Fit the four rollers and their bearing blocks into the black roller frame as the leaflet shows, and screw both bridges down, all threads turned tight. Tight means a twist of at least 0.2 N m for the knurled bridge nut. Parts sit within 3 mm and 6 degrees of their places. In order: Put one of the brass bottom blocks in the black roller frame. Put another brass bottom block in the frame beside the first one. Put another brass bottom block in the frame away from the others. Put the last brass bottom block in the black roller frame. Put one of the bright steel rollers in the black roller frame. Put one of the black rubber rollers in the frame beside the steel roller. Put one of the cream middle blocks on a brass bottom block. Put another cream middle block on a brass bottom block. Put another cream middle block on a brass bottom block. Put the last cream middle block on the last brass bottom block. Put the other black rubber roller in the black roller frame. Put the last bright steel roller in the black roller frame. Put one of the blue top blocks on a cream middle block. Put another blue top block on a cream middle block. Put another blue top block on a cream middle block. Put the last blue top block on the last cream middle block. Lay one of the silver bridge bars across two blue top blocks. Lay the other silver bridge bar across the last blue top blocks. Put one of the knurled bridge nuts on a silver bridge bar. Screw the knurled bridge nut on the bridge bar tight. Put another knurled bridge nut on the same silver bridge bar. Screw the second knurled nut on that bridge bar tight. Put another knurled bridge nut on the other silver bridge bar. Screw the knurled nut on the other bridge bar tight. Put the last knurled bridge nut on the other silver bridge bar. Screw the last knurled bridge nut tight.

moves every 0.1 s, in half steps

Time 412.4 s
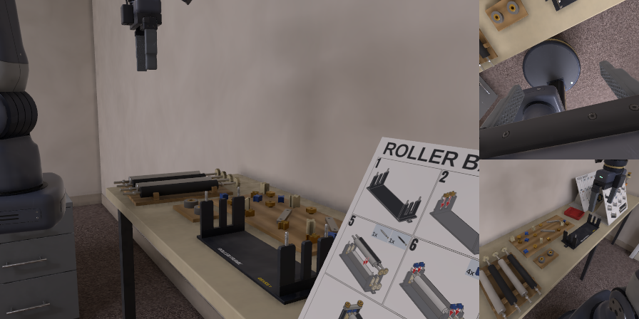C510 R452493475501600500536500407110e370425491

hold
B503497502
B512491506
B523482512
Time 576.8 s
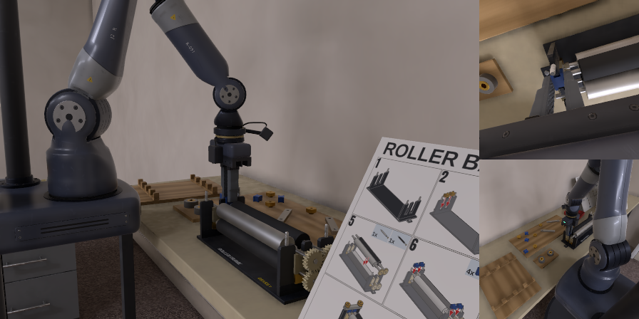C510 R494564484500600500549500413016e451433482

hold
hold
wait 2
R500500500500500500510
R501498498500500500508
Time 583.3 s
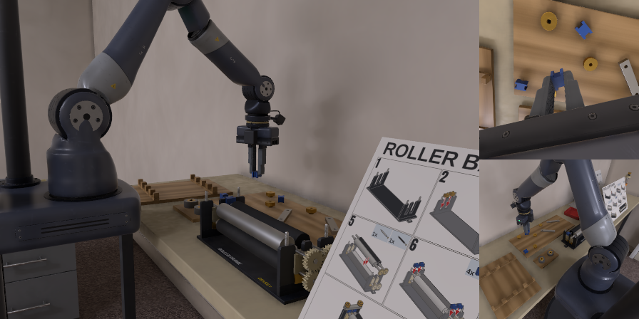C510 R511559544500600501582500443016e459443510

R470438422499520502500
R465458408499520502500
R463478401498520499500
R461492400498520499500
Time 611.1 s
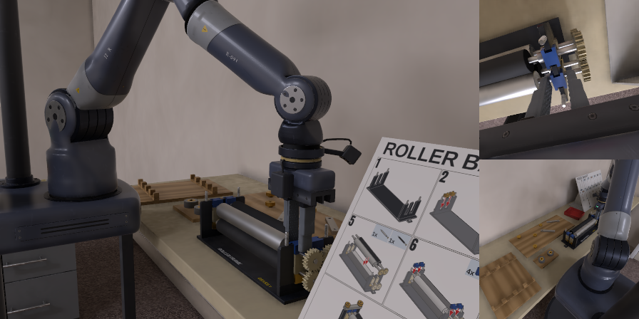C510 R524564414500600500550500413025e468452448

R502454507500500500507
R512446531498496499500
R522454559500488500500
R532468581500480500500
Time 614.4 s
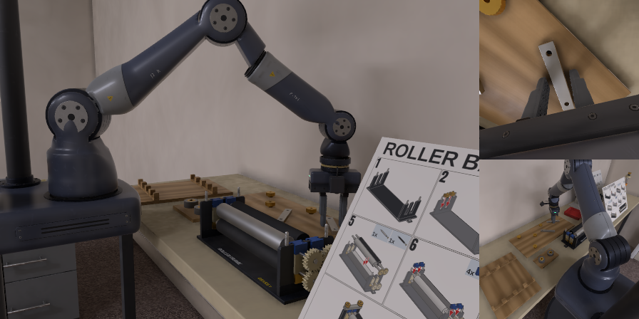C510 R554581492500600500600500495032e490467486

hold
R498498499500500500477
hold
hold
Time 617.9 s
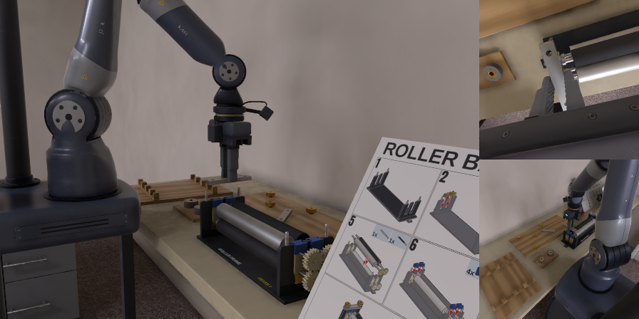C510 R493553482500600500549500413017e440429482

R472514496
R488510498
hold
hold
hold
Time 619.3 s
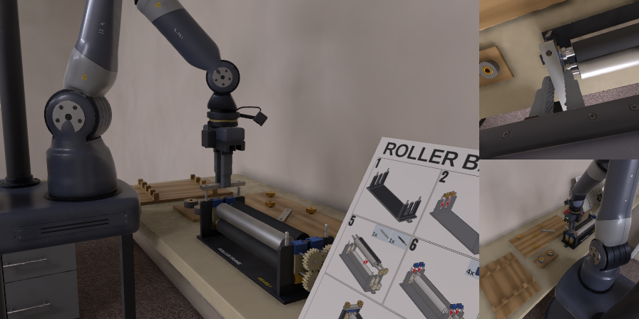C510 R491555481500600500549500413017e441429481

R502508501
R500508500
R501508498
R501512498
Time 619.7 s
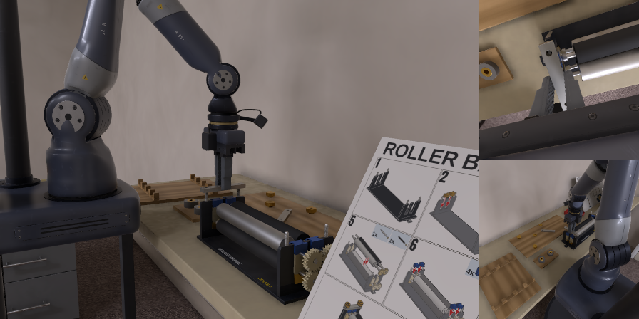C510 R491556482500600500549500413017e442430481

R501512498
R501510498501500498500
R501508498
R501508498
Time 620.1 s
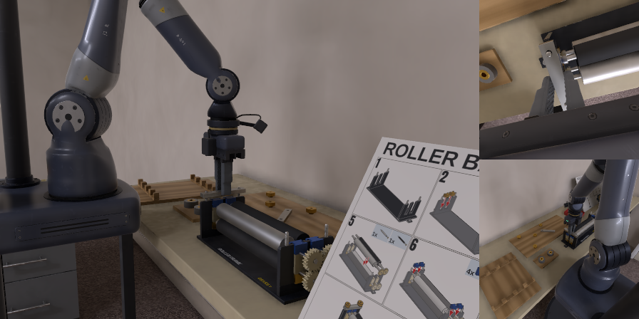C510 R491559482500600501549500413017e444431481

R501508498
R501510498
R501510498
R500506500
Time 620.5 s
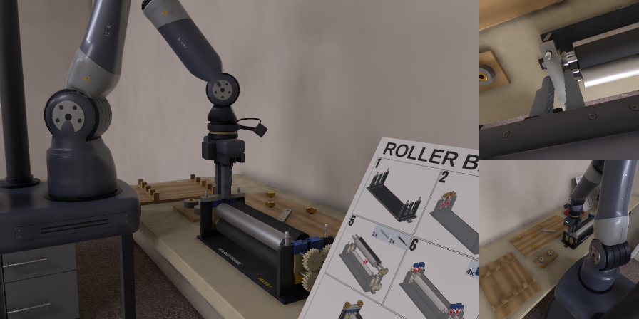C510 R491561482500600500549500413017e446431481

R500498500500500500500
hold
hold
R501500498
hold
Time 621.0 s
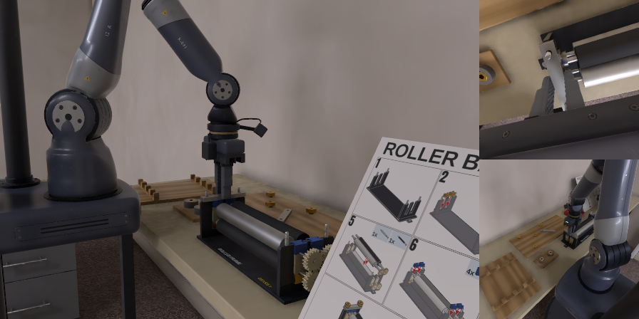C510 R491561482500600501549501413017e446431481

hold
R501498498498500499510
R501498498498500499508
R500498500500500500500
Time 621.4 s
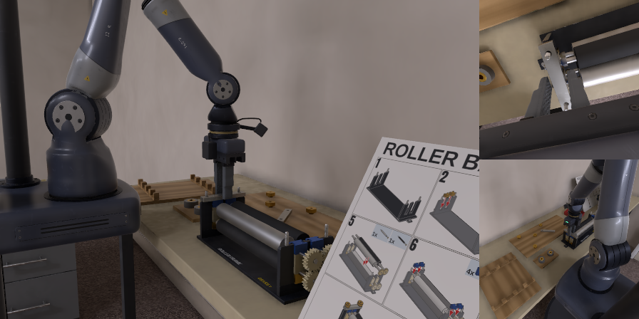C510 R491561481500600500549500413025e446431481

hold
hold
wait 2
R500476500
R505454504500498500507
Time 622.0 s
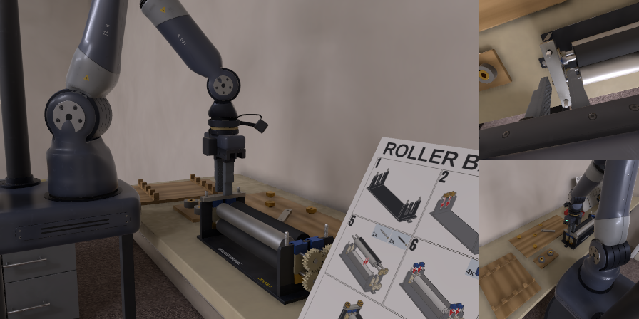C510 R491558482500600500549500413027e444431481

R529454521500488500500
R558466543500476500500
R572482553500470500500
R573494554500466500500
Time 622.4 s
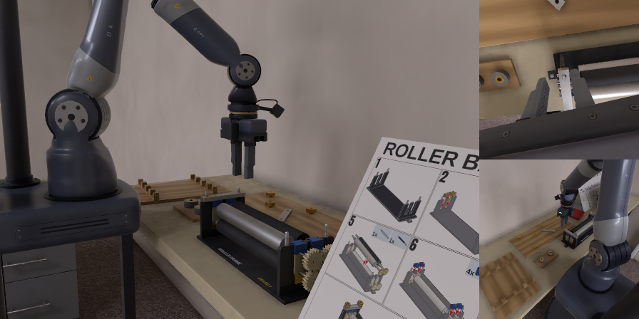C510 R504551491500600500564500423032e445431484

R570502551500464500500
R567508548500464500500
R565514547500464500500
R563522546500464500500
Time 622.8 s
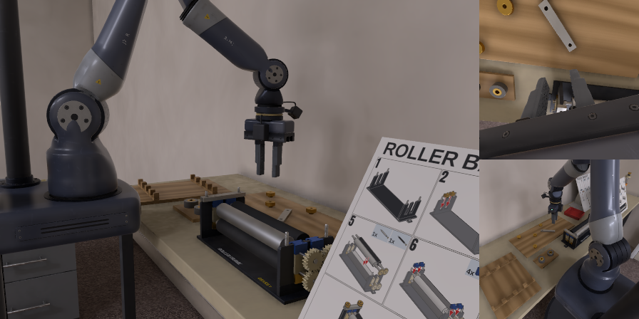C510 R518554502500600499583500444032e457436489

R560536543500464500500
R552550537502466499500
R532560524502470499500
R514560510501478498500
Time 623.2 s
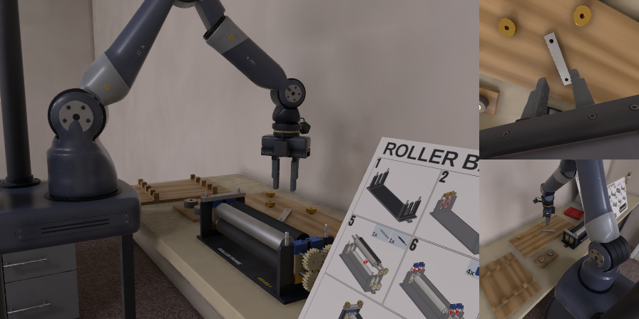C510 R528565509499600499594500465032e470446495

R503550503501486498500
R500532500
R499516498500498500500
hold
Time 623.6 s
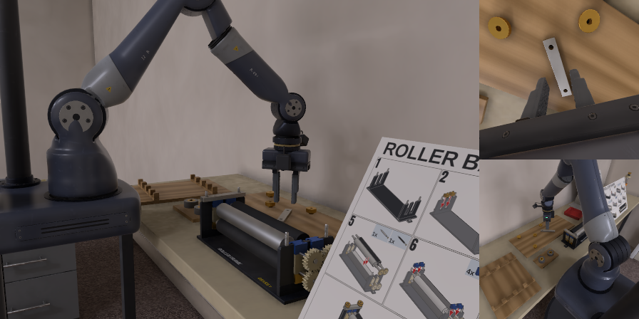C510 R528572509500600499595500470032e474450496

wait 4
R496498499
hold
hold
hold
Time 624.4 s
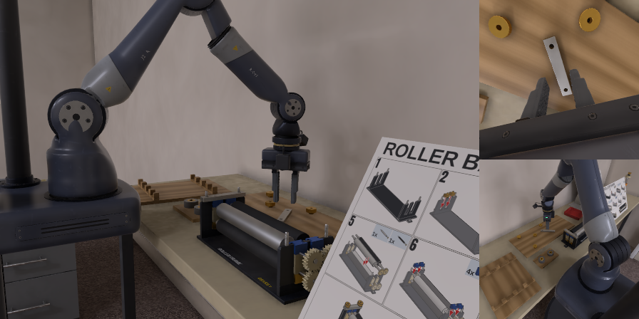C510 R528571509500600499595500470032e474450496

R499522498
R501542498501502498500
R500544500
R498532499
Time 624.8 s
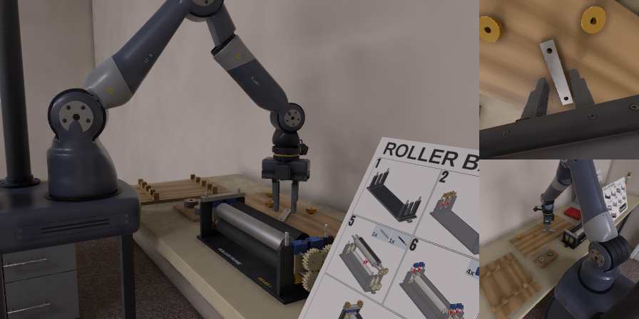C510 R528578509500600500595499469032e478453497

R498518499
hold
hold
R498498499502500501476
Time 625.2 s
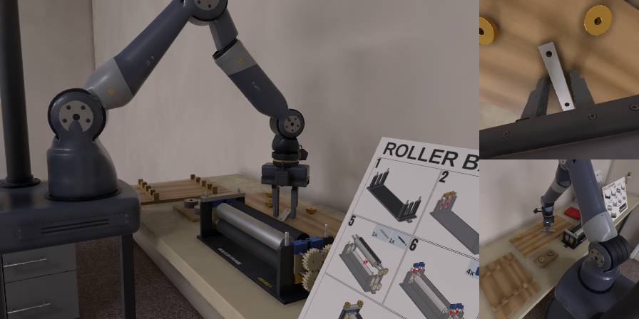C510 R528581509501600500595499469032e479455497

hold
R499498498500500500500
hold
hold
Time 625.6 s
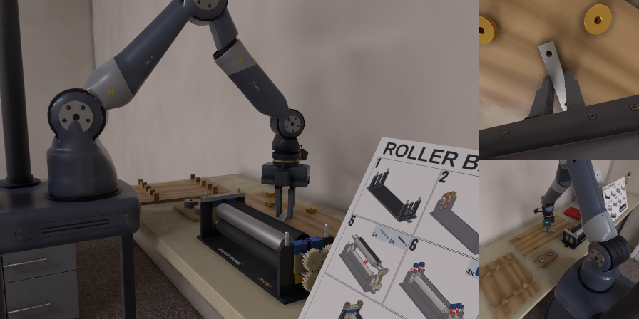C510 R528581509500600500595500469017e479455497

hold
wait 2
R500474500
R501444498
R499418491500506500500
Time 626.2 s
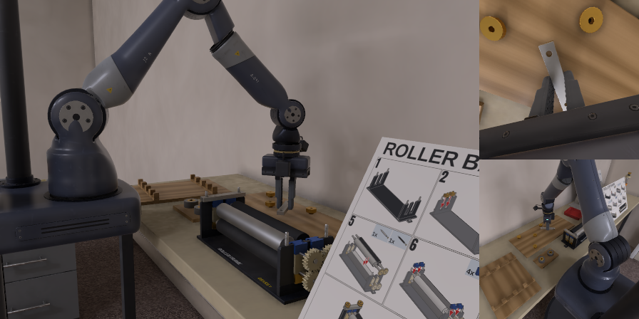C510 R528573509500600500595500468017e476452496

R498404480500514500500
R496406457500518500500
R498418432500520500500
R498442411500524500500
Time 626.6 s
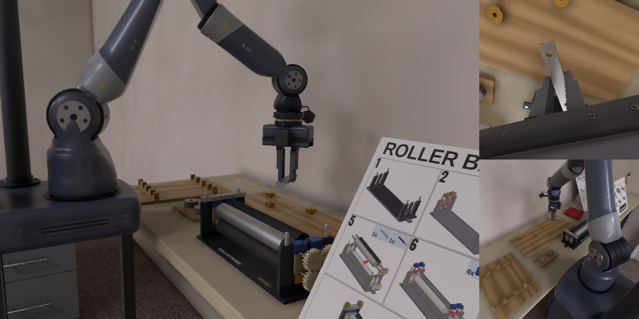C510 R528554497501600500589499455017e465442489

R497462399499526502500
R497480393499524502500
R498492391498524499500
R498498389498526499500
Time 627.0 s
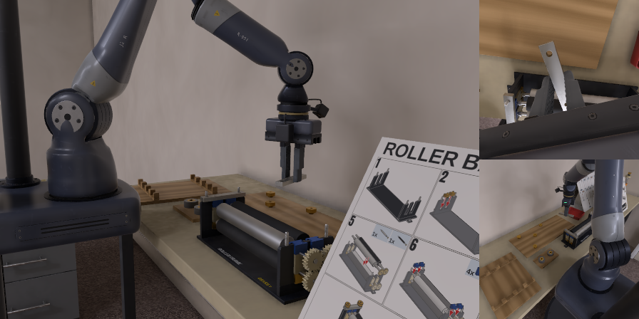C510 R528551474500600500579500439017e462439479

R498498389498528499500
R497498388500528500500
R497498388500526500500
R497498388498524499500
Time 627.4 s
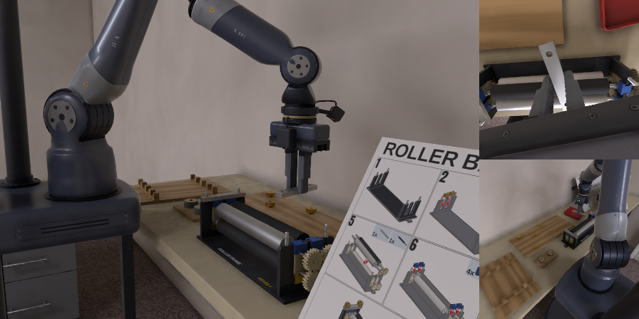C510 R528550449500600500565500424017e463441468

R498498391498524499500
R497500393498522499500
R498500397500520500500
R496504411500516500500
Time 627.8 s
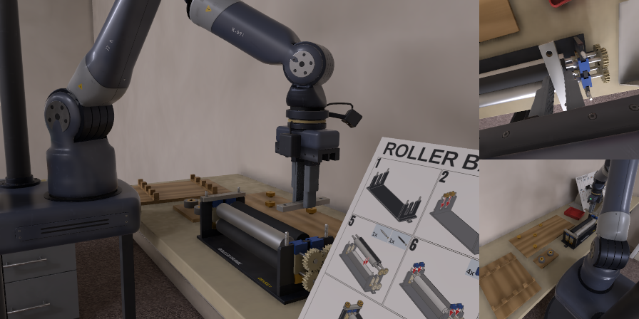C510 R528551426500600500552500414017e464445457

R497508428498510499500
R498512451498504499500
R499514470
R500508487
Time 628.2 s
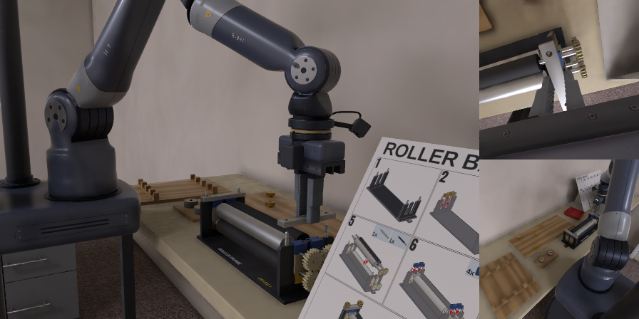C510 R527554416500600500549500413017e466448451

hold
hold
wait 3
R499498504
hold
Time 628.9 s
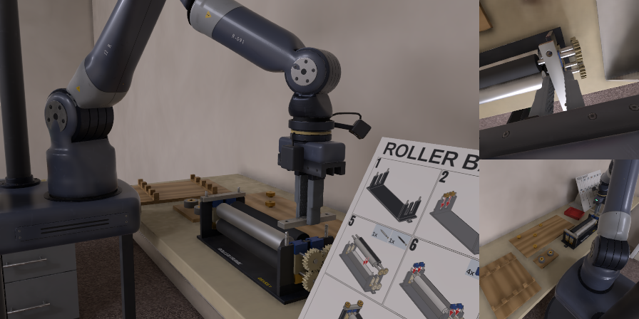C510 R527554416500600500549500413017e466449451

hold
hold
R498500499
R499504498
R501508498
